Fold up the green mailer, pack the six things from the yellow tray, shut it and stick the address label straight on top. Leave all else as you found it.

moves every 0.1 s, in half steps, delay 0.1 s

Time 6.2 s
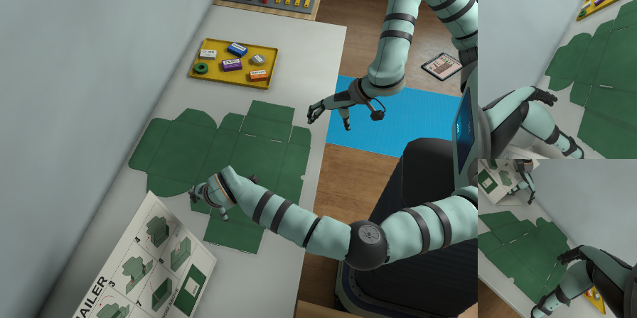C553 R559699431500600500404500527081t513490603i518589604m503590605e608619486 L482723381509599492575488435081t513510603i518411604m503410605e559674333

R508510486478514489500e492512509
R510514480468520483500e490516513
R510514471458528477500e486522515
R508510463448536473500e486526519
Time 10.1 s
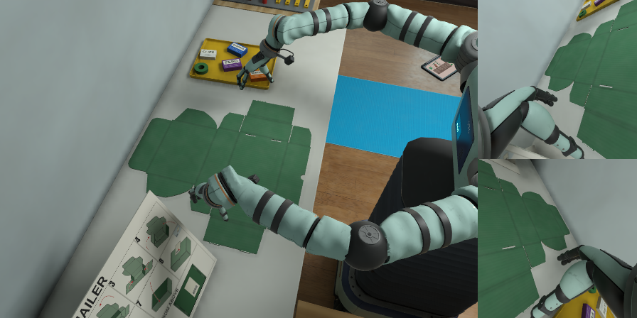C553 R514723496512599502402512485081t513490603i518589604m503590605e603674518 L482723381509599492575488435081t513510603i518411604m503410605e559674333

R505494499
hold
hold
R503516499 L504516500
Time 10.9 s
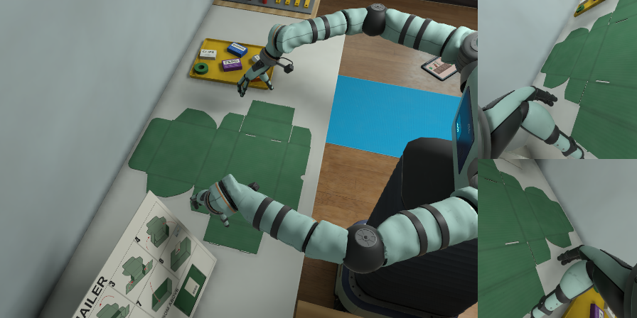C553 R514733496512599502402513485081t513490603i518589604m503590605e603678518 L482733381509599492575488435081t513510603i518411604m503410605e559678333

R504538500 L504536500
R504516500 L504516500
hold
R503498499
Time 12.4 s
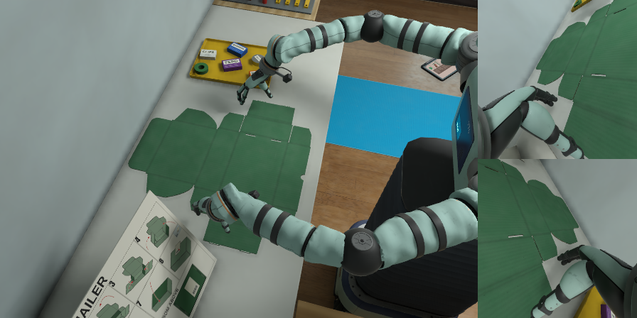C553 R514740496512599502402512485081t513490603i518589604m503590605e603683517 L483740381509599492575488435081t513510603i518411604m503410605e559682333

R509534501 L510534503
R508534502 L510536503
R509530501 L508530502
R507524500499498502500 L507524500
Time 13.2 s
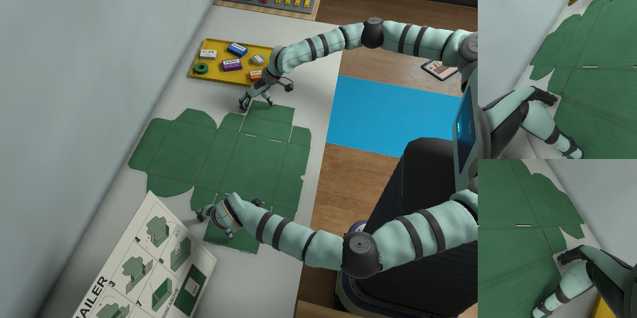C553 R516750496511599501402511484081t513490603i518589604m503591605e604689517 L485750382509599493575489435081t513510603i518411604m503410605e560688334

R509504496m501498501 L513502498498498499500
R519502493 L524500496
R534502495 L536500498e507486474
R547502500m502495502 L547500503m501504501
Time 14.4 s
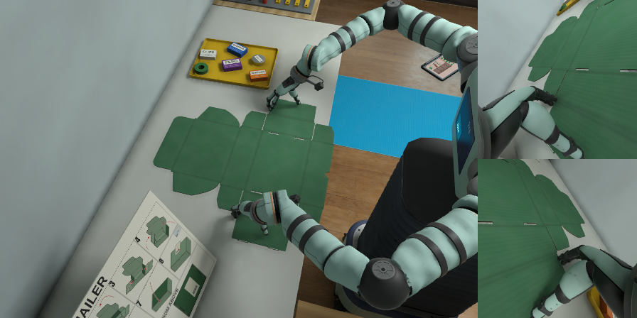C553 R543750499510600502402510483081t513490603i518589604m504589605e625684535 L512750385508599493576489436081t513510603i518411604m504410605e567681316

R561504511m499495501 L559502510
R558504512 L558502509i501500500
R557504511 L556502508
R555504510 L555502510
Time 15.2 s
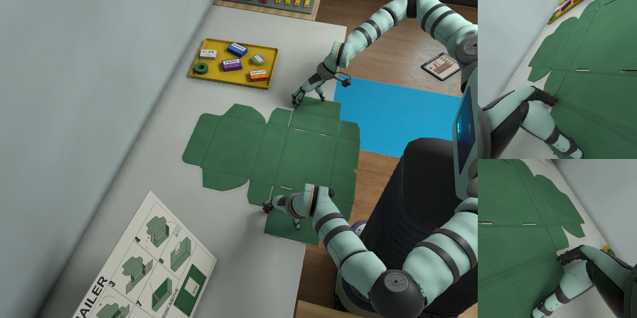C553 R562750503510600501402510483081t513489603i518588605m503589605e640680543 L531750389508599493576489436081t513511603i518413605m504411606e571680311

Li500496499
R504502500 L503500499
R500486504 L497484501
R493472508502498497500i499503499 L494466506498502499500m500502500
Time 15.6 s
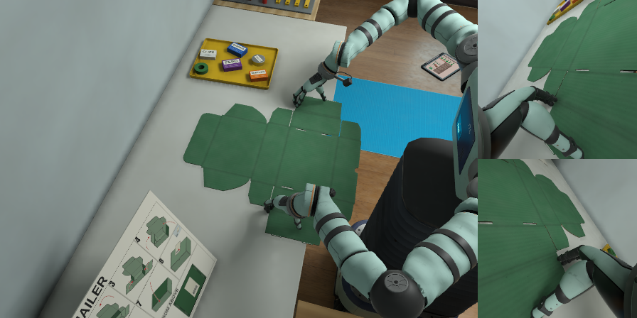C553 R563750503511599501402511483081t513489603i518588605m503589606e641679543 L532750389509599492576488436081t513511603i518411604m504411605e571680311

R476466516501488503500i500503499m501500500 L512464526501514503500m500499500
R464470525501474510500i500502499m500503499 L534472551501528505500i500501500m500498500
R455480531502464515500 L554484570502540508500e480502530
R449490537501458517500 L567492583503548511500
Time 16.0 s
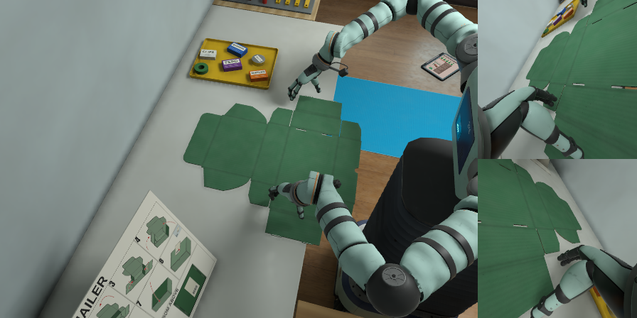C553 R556744507506600504405507470081t513489603i518589604m504588606e640677543 L536744397505600492566491425081t513511603i518410604m504411605e569678313

R448496539502454520500m500501500 L573496588503550511500m500499500
R447496541504454521500 L573498588504550509500
R447496541504456521500 L571498587504548509500
R450496535502456520500 L572496586504548509500
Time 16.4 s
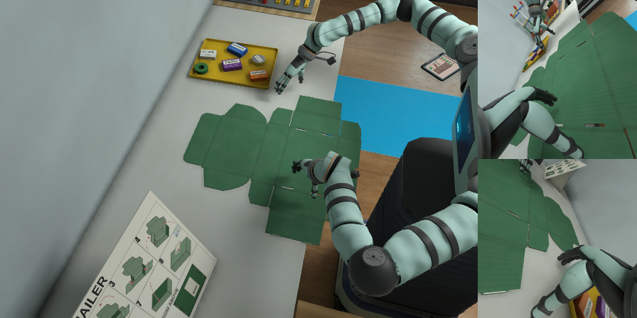C553 R542744517489599504423494437081t513489603i518589604m503589605e634685540 L552744419492600494530497405081t513511603i518411604m504410605e562683327

R463496527502466515500 L572496586505550510500
R475496518503476511500 L570496585505550510500
R485496510502486508500 L567496578504546509500
R493496503501494505500 L560496571504542509500
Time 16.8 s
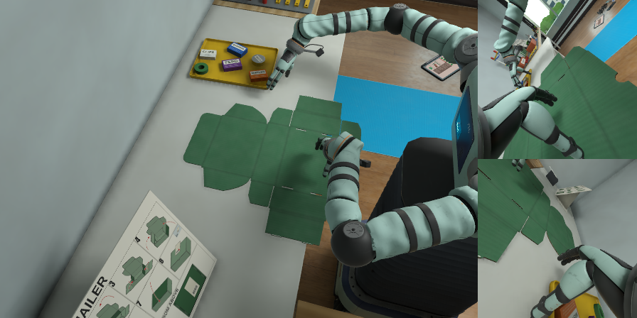C553 R535743522480598501437488423081t513489603i518589604m503589605e629690536 L565743436484599501497500400081t513511603i518411604m504410605e558686339

R500496500 L545498553503530507500
L530498532502520504500
R501496498 L517498515502512501500
L509496505502506501500
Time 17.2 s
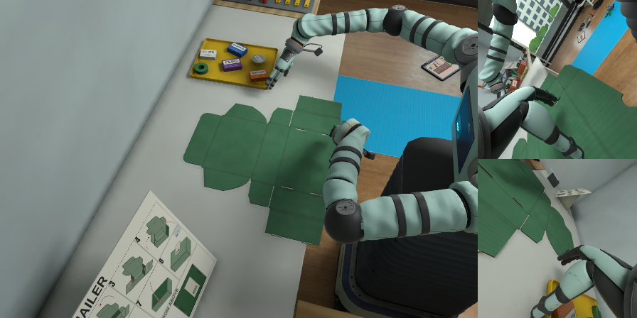C553 R535743522478598501438487422081t513489603i518589604m503589605e628691536 L574743447480598506476501403081t513511603i518411604m504410605e557688352

hold
L503498499
hold
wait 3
R500496496 L500498496
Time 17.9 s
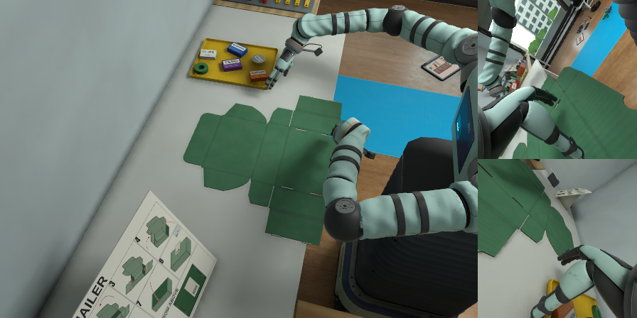C553 R534743523479598501438487422081t513489603i518589604m503589605e628691536 L574743448480598507475501403081t513511603i518411604m504410605e557688353

hold
L500498496
R502496497
hold
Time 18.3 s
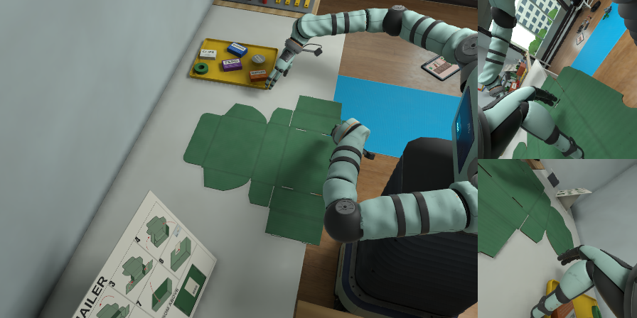C553 R534743522478598501438487422081t513489603i518589604m503589605e628691536 L574744447480598507475501403081t513511603i518411604m504410605e557688353

hold
Rt504502501i500502499m500501500
Rt528520501i501510496m500507499
Rt548546491i503520489m500516496
Rt546569474i504524483m500527489
Rt516577461i504522482m500531483
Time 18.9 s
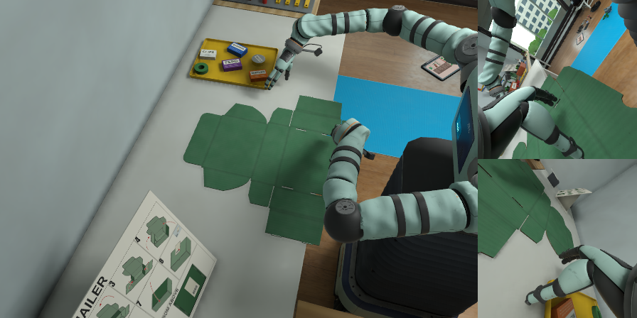C553 R534743522479598501438487422080t538505605i519599600m503596605e628691536 L574744447480598506475501403081t513511603i518411604m504410605e557688352

Rt491559466i502514487m500521487
Rt482534480i501508492m500511491
Rt490513491i501503496m500505495
Rt493505497
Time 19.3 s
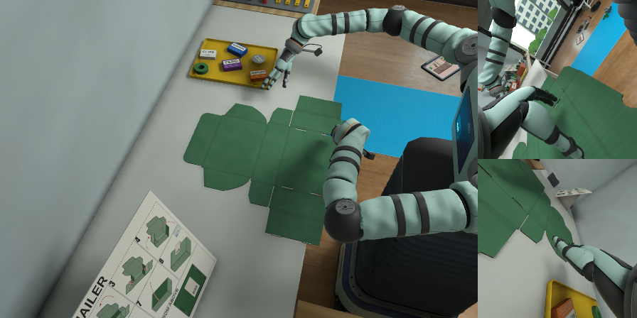C553 R534743522479598501438487422028t555581566i522619584m503625589e628691536 L574744447480598506475501403081t513511603i518411604m504410605e557688352

R500506500499498502500t495503499 L504506500
R496524502494494506500t495502500i500499500 L506524506
R492540505490492508500i500499500 L506534506
R491550506488492509500t499501499i500503496 L505530503
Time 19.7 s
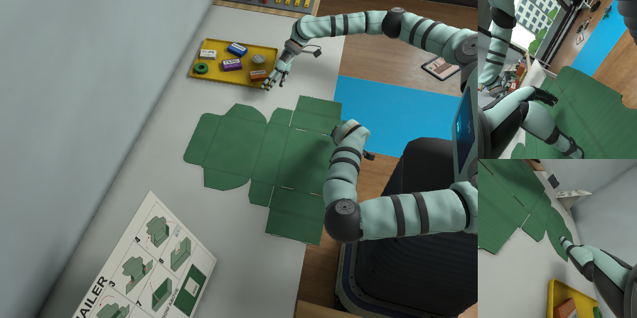C553 R534746523477597499440485421024t548587563i522618585m503628586e627694534 L574746448480598506475501403081t513511603i518411604m504410605e557690354

R491548506489492510500i500504495 L503520502
R495540504492494509500 L503510499
R497524501494496506500 L502506497
R501508498 L502508497
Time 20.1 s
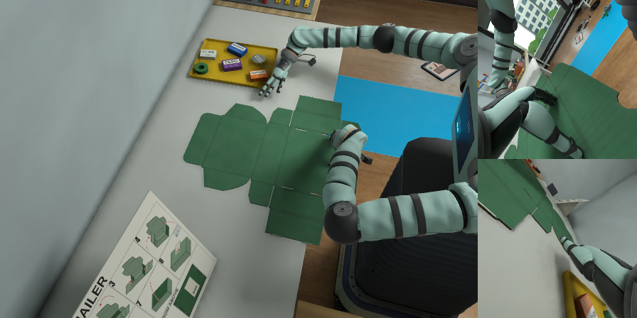C553 R531757524471595489447474420023t547587562i522618585m503628586e622703527 L575751449480598507475501403081t513511603i518411604m504410605e558694354

Ri500499500 L501512498
Ri500502497 L501514498
R496498488
R489498472499498502500
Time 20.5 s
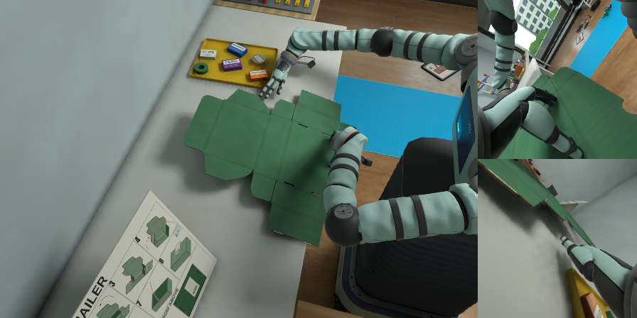C553 R531758524470595487447472419022t547587562i522617586m503628586e620704526 L575753449480598508475502403081t512511603i518411604m503410605e558696354

R484498457498494503500
R480498448496492502500 Lm501501501
R478500444496492502500
R477500442498494503500
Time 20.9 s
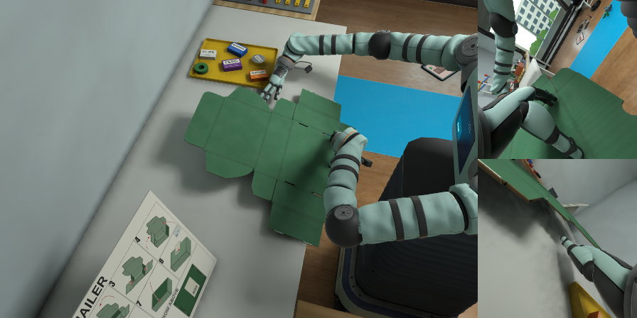C553 R528759516469594485451470418023t547587562i522618585m503628586e617705522 L575753449480598508475503403081t513511603i518411604m503410605e559696354

R476498443498494503500 Lm502501501
R478498444498492503500
R482500449496494502500
R484498457496496502500 L501506498
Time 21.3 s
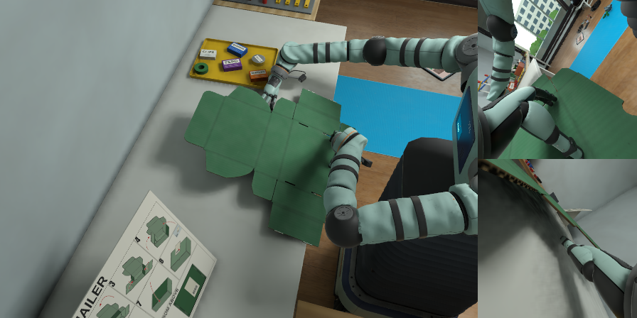C553 R522759503468593481456468416023t547587562i522618585m503628586e612707517 L575753449480598508475503403081t513511603i518411604m503410605e559696354

R489498472498496503500 L500502500497498501500
L498494499496498502500
L493484500499500509500
L486478503501500517500m500502501
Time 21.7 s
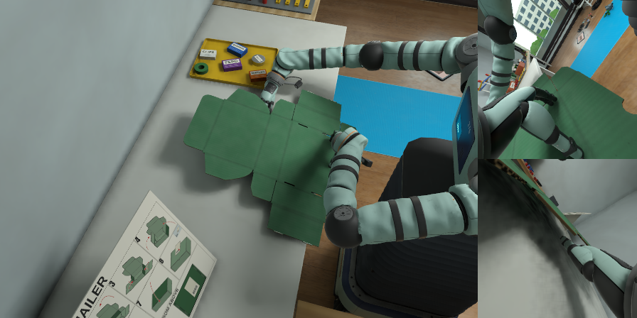C553 R519760497467592478459465416023t547587562i522618585m503628586e609708512 L575753449479598508476503403081t513511603i518411604m504410605e558696354

Rm501500499 L475480506506500529500m499500500
R505494496 L463484510510500541500
Rm501501499 L456486511512500549500
Rm500499501 L453488511513500552500
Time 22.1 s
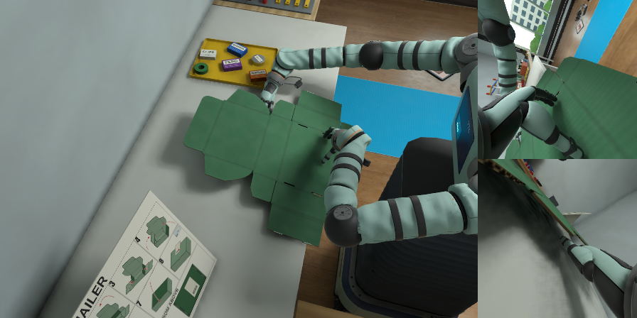C553 R519760497467592478459465416023t547587562i522618585m504628586e609708513 L568749451459591512475502403081t513511603i518411604m504411606e559697354

Rm500499501 L458498512513500548500
Rm500500501 L470514507510500541500
Rm500500501 L482524503508500533500
Rm500501499 L493528500505500522500i500501501e517534499
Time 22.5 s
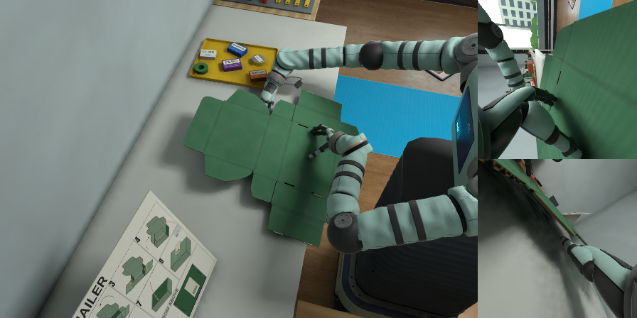C553 R519760497467592478459465416023t547587562i522618585m504629586e609708513 L557749454429568519474501403081t513511603i517410603m504410606e563707353

Rm499500500 L497526498502500513500e512522500
L498518499e506512501
Rm500501499 L498512499t502500500i503504501e501506503
Li504504502e501502503
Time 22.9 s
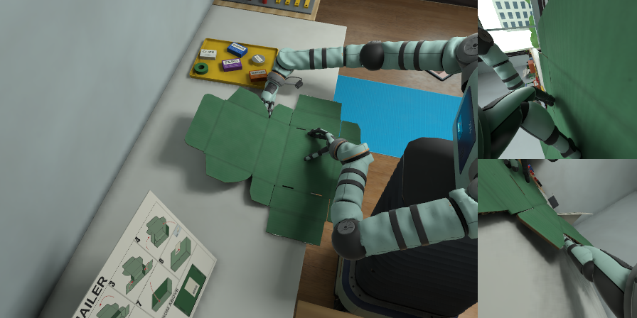C553 R520760497467592479459466416023t547587562i522618585m503629586e609708512 L557752454424561521474502403081t510511603i513409603m503410606e565710353

Lt504500501i505504502
hold
Lt505499501i506505502
R509482496496498502500 Li507505502
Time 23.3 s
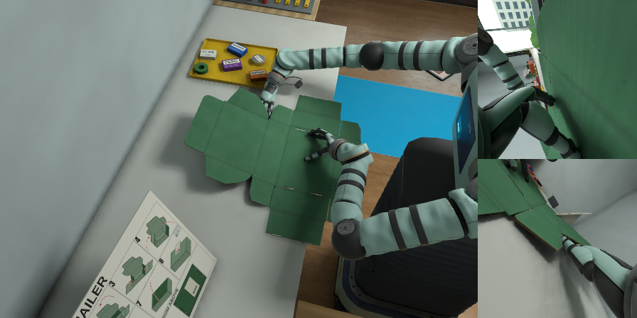C553 R519760497467592479459466416023t547587562i522618585m504629586e609707512 L557752454424561522474502403081t510511603i513409603m503411606e565710353

R519460493489492503500 Lt506499500
R528448489486486503500i501503496 Lt506499501i507506503
R535442488487484506500m500500499 Li508506503
R546448486491482504500i501504495 Li508507503
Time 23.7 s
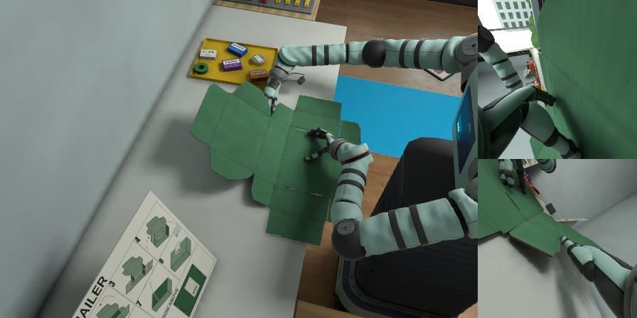C553 R523754496467590472464460416023t547587562i522617585m504629586e613708517 L557752454424561522474502403081t511511603i515409603m503411606e565710353

R554458484495482501500i501504494
R561470481497484501500i502504493 Lt505498501i508507503
R566482479501488498500i502504493 Li509507503
R566492479504492498500i503504493 Lt505498501
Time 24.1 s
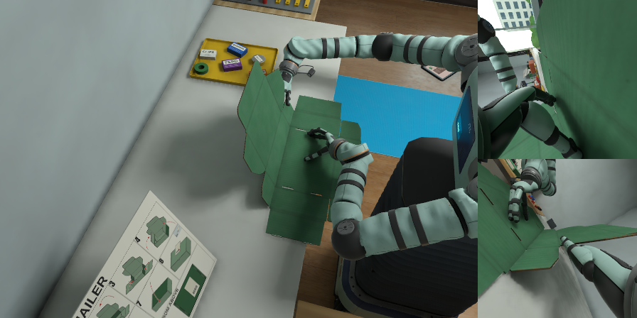C553 R534745492469588464475456414023t547587562i520618584m504629585e622708525 L557752454424561522474502403081t512511603i516410604m503410606e565710353

R565500478504494498500i504503494
R565508478507496497500i505502495 Lt505497501i509507502
R564516480509498496500i505501495
R557520483512500496500 Li510507502
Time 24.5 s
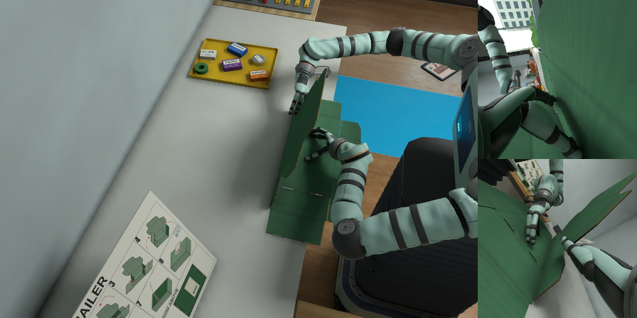C553 R548745489472590467477460411025t547587562i521621581m504629585e635708532 L557752454424561522474502403081t513512603i516411604m503410606e565710353

R545522488512500496500i504500497
R529516492i505502495
R512504496503498499500i505500498m500500501 L499512495496500500500t504496501
Rt499500500i505499500
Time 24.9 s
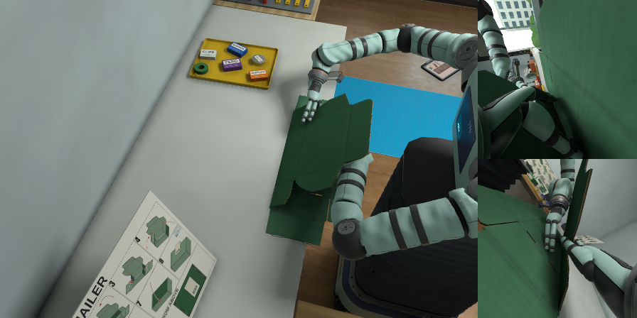C553 R558750486474593473475467409026t547587562i522623575m504629585e643708536 L557752454424561522474503403081t513512603i517411604m503410606e565711353

Lt504495502
R501498498i505499503
Ri506498503 Li510507502
Rt499500500i506498504 Lt504495501
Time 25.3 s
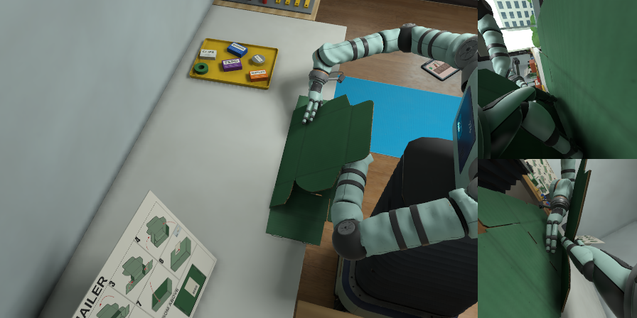C553 R558750486474593474475467409026t546587562i522623575m504629586e643708536 L557752454424561522474503403081t513511603i517411604m503410606e565711353

Ri506498504
Ri506497504 Lt503495501
Rt501500500i506497504 L500512496
Ri506497504 Lt503494502
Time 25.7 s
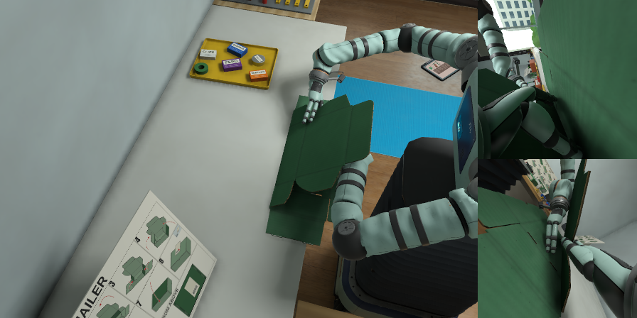C553 R558750486474593473475467409026t545587562i522623577m504629586e643708536 L557752454424561522474503403081t513511603i518411604m503410606e565711353

Rt501500500i507497505
R493494500501498503500
R472484504495498504500i507496505 Lt504495501i509506502
R449474511492500505500i505494506
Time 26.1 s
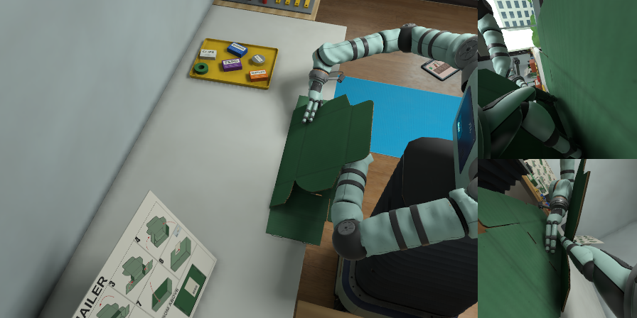C553 R558749487474593473475466409026t547587563i524623578m504629586e643708536 L557752454424561522475503403081t513509604i518411604m503410606e565711353

R427470521493506503500i503494506
R416476531495512501500i502496504 Lt504497500
R417490544499518502500i501499501 L500512496t504498500i509507502
R439500561504522500500i497501499 L500512496492500493500
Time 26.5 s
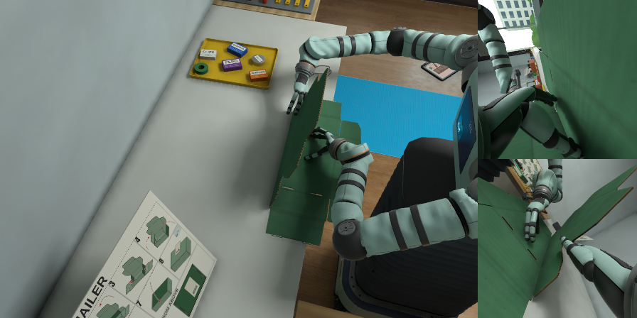C553 R541744492470590468471460413023t547587563i529617585m504629586e629708529 L557752454424561522475503403081t513507603i518410604m503410606e565711353

R486498585511522497500i495503498 L499510497488500477500t505499500
R520494599513518494500i494503497 L497508498484502460500i509509503
R531492599513516494500e531470530 L497506498482502449500e468424518
R528494585510514495500e527472526 L497506498482500445500
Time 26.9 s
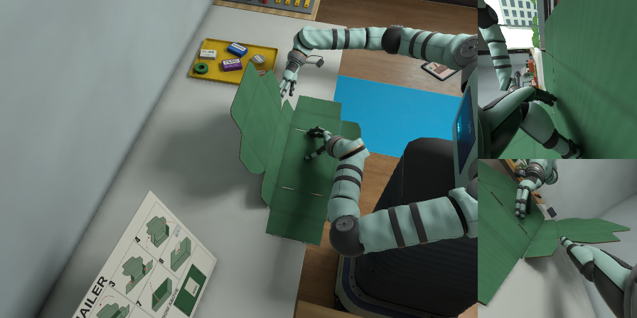C553 R539744511469593479458467416025t547587563i524620583m504629586e632703534 L556751454438576518475503403081t512507603i518410604m504410606e560700354

R521496562508510495500i499500500 L497506498480500444500
R514496539507506497500i500499500 L496506495483502447500t507499500i507508502
R507496516i500502497 L496506495485500458500i506508502
R503496502 L498506496490500470500t507499500i505508502
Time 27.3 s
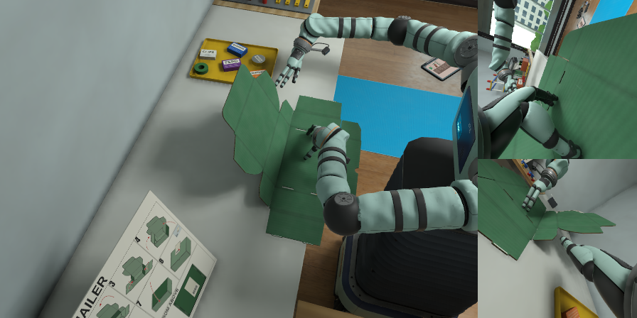C553 R543744523471595485452472417024t547587563i522618585m504629586e635701536 L556751454468594511475502403081t512507603i522411604m504410606e556687358

L502506497494500482500t507499500
L503506495496500491500i502507502
Lt506499500i500506502
hold
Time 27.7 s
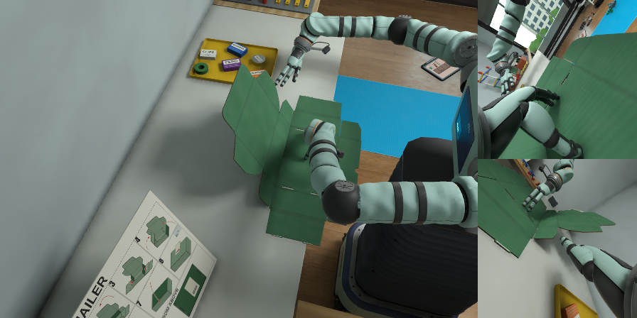C553 R543744524471595486451473417024t547587563i522618585m504629586e636701536 L556751454483598506476502403081t514507603i525413605m504410606e556683361

Li498505501
Li498504501
Li498503501
L503506495i498502500
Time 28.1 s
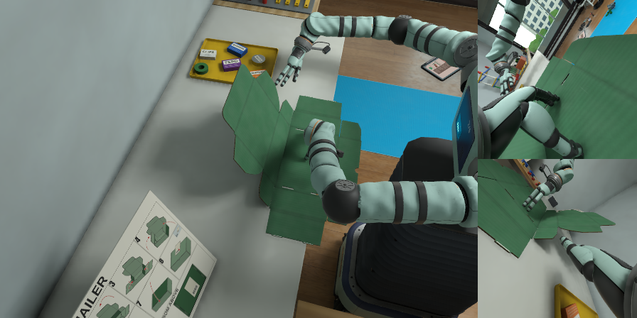C553 R543744524471595486451473417024t547587563i522618585m504629586e636700536 L556751454483598506475501403081t514507603i522414605m504410606e556683361

Li498501500
Lt504499500i497501500
Li497500500
Li497499499
Li496499499
Lt504500500i497498499
Li497498499
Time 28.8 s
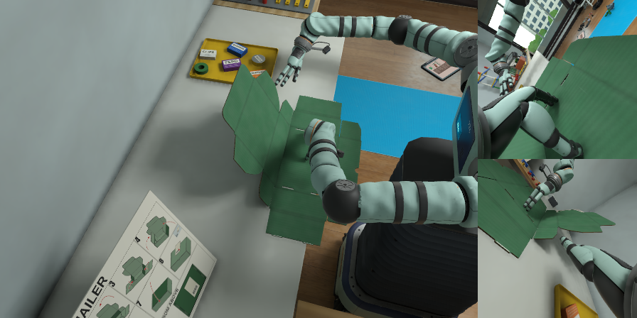C553 R543744524471595486451473417024t547587563i522618585m504629586e636700536 L556751454483598505475501403081t514507602i517415605m503410605e556682361

Lt503500500i498497498
Li499496498m500500499
Li500495498
hold
Li501494497
hold
Lt502500500i501494497m500500501
Li502495497
Li502495497
hold
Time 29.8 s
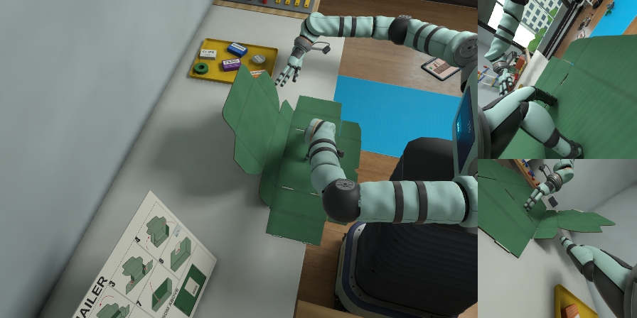C553 R543744524471595486451473417024t547587563i522618585m504629586e636701536 L556751454483598505475501403081t514507602i517411604m503410605e556682361

L502506497501500498500
Li501496497
Li500498499
Lt501499500i499500500
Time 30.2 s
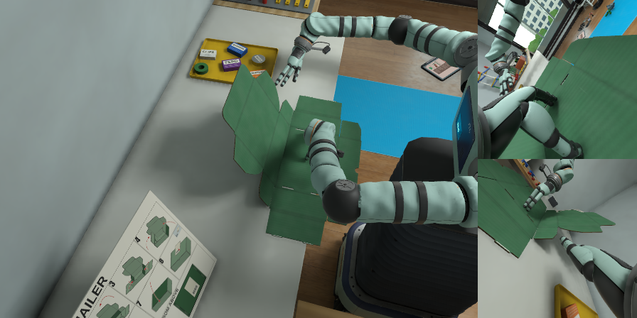C553 R543744524471595486451473417024t547587563i522618585m504629586e636701536 L556751454483598505475501403081t514507602i517411604m503410605e556682361

Li500501500
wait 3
Li500498499
Li500497499
hold
hold
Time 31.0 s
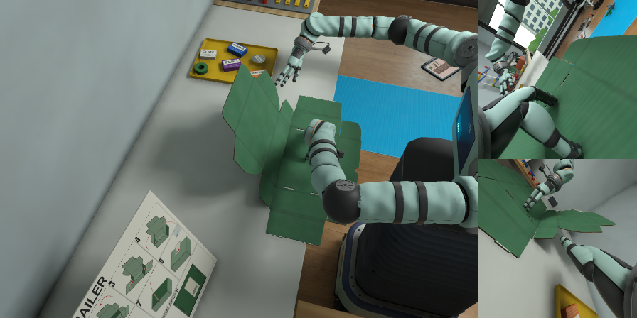C553 R543744524471595486451473417024t547587563i522618585m504629586e636701536 L556751454483598506475501403081t514507602i518412605m503410605e556682361

Li500498499
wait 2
Lt501499500i501498499m501500500
hold
Lt500499500i501497499
hold
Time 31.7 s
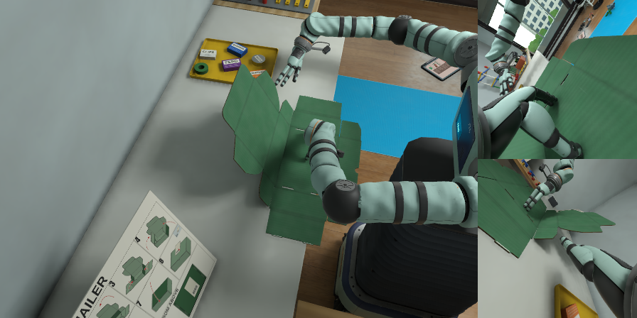C553 R543744524471595486451473417024t547587563i522618585m504629586e636701536 L556751454483598505475501403081t514507602i518412604m503410605e556682361

hold
hold
Li499500500m501501500
Li499501500
hold
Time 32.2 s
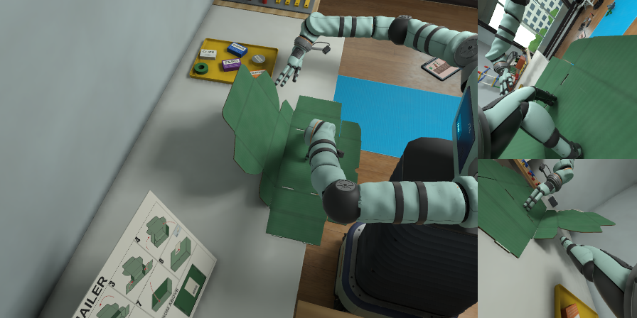C553 R543744524471595486451473417024t547587563i522618585m504629586e636701536 L556751454483598505476501403081t514507602i518409604m503410605e556682361

Li500501500
hold
Li500501501
Lm501501501
hold
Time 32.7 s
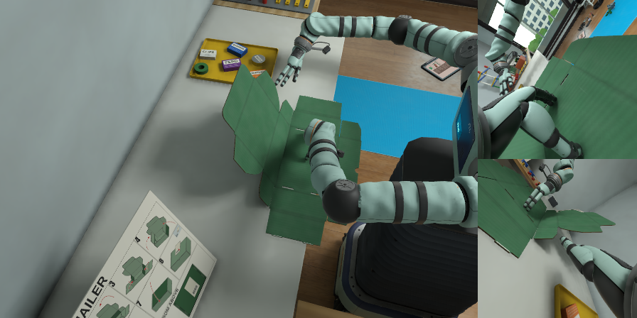C553 R543744524471595486451473417024t547587563i522618585m504629586e636701536 L556751454483598505476501403081t514507602i518410604m503410605e556682361

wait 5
Li501501500
hold
hold
hold
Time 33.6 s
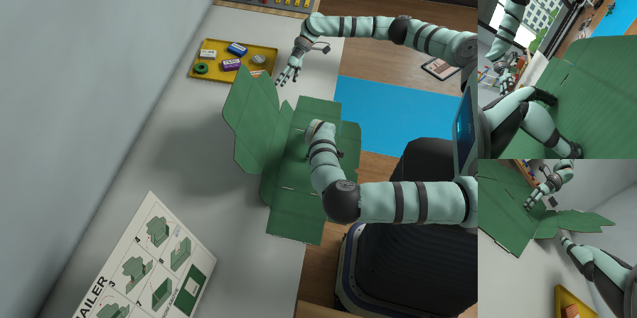C553 R543744524471595486451473417024t547587563i522618585m504629586e636701536 L556751454483598506476501403081t514507602i518411604m503410605e556683361

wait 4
Li499500499
Li499501500
hold
Li500501501
Li500500501
Li500499500
hold
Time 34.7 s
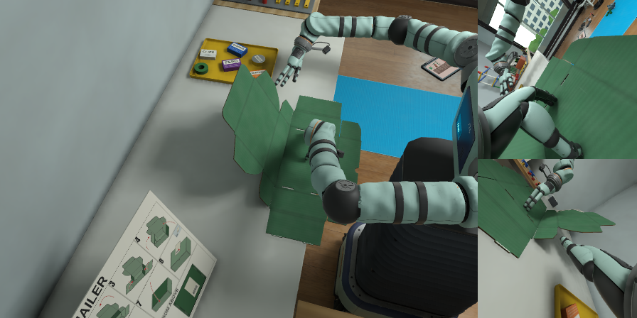C553 R543744524471595486451473417024t547587563i522618585m504629586e636701536 L556751454483598506476501403081t514507602i517412604m503410605e556683361

hold
hold
Li501497499
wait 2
Li501497499m501501500
hold
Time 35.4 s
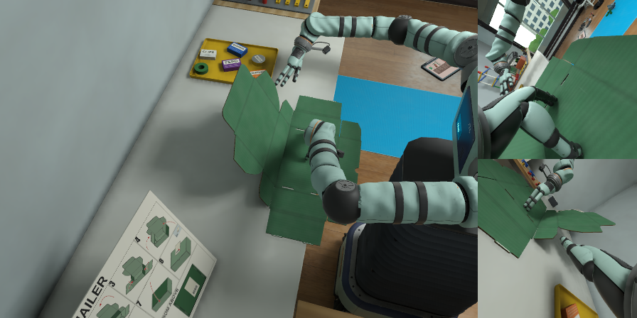C553 R543744524471595486451473417024t547587563i522618585m504629586e636701536 L556751454483598506476501403081t514507602i518411604m503410605e556683361

hold
hold
Li499500500
Li499501500
Li499502501
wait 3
